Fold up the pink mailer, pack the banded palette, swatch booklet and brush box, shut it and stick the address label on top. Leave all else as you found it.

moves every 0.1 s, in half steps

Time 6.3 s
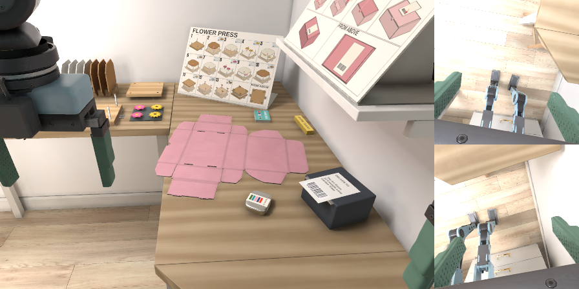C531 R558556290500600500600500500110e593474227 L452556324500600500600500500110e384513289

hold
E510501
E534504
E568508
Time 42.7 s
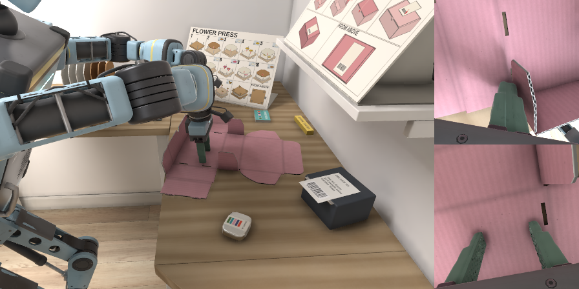C531 R493625442510599499483501401056e472546371 L485621483504595469452474416000e411566531

L487494442501448533500e534488483
L470492449502452528500
L455490463500466520500
L453486479500482510500
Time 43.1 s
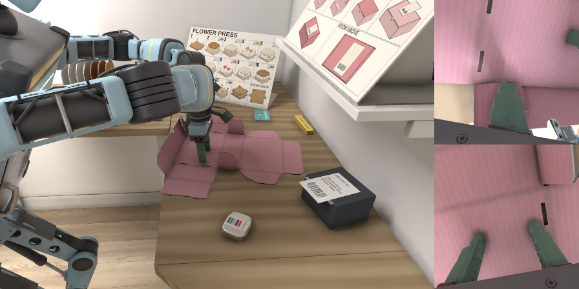C531 R493625442510599499483501401056e472546371 L477618474496595470484470406000e414564529

L471490492499494504500
L496494499
L523470506
L544442514502500501515
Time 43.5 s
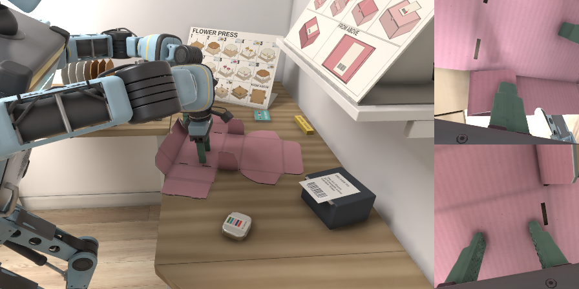C531 R493625442510599499483501401056e472546371 L477613473495595470486470406000e413563530

L565440522512500496500
L580460525524500490528
L588490528534498487500e558474460
L588516528536498487511e555478458
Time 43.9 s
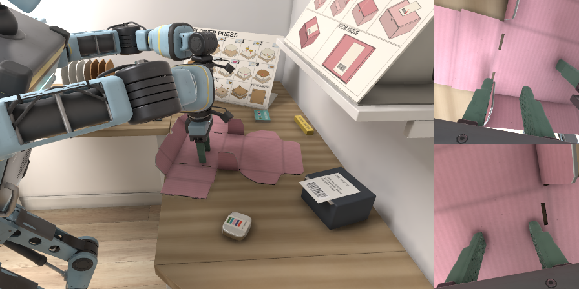C531 R493625442510599499483501401056e472546371 L493606479502599488485489402040e424557524

L585552519527500490500
L576574507517500493500
L548560502
L520526502
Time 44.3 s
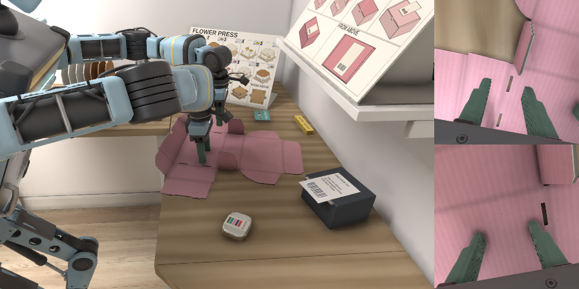C531 R493625442510599499483501401056e472546371 L506616480506600499485500401040e433560515

hold
hold
hold
hold
L503506502
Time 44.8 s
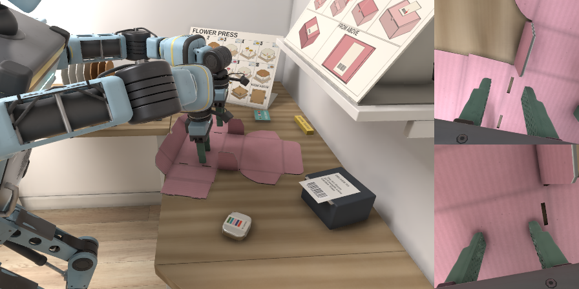C531 R493625442510599499483501401056e472546371 L506616480507600499485500401040e433560515

hold
L504506501
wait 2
L503504502
L514506500500500500497
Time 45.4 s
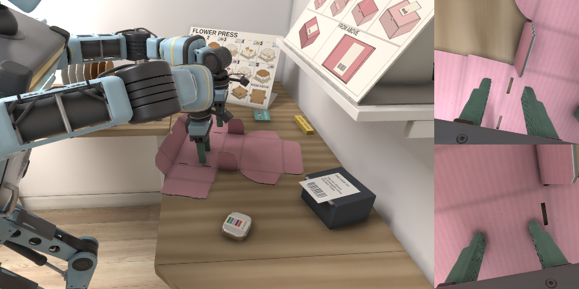C531 R493625442510599499483501401056e472546371 L506617480507600499485500401040e433560515

L535512496
L550514492499502502500
L556516491
L557516492500502500497
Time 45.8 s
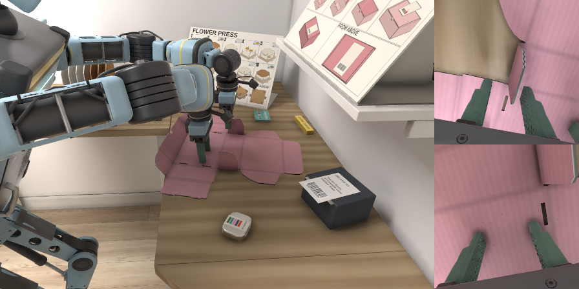C531 R493625442510599499483501401056e472546371 L514619478506600499484500401037e439561507

L557516492500502500500
L543512494500502500497
L524508497
L508504503500500500497
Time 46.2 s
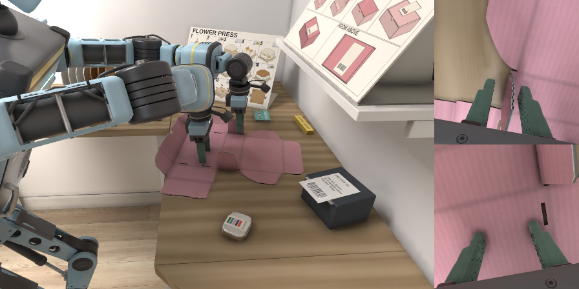C531 R493625442510599499483501401056e472546371 L522620476506600499483500402031e445562498

hold
L503504502500500500497
hold
L504504501500500500497
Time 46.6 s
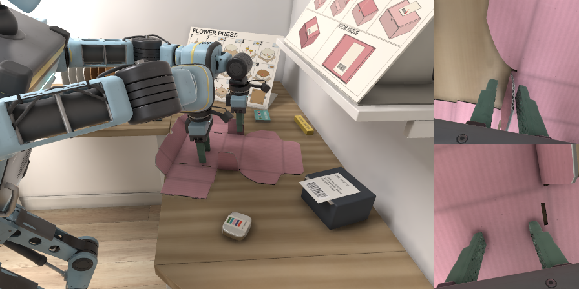C531 R493625442510599499483501401056e472546371 L522620476506600499483500402025e445562498

hold
L503504502500500500497
hold
hold
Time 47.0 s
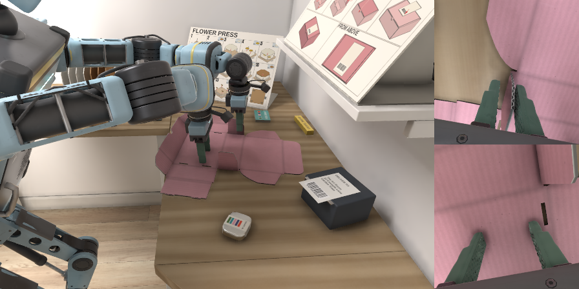C531 R493625442510599499483501401056e472546371 L522620476507600499483500402019e445562498

hold
L505504503499500502497
hold
L504504501500500500497
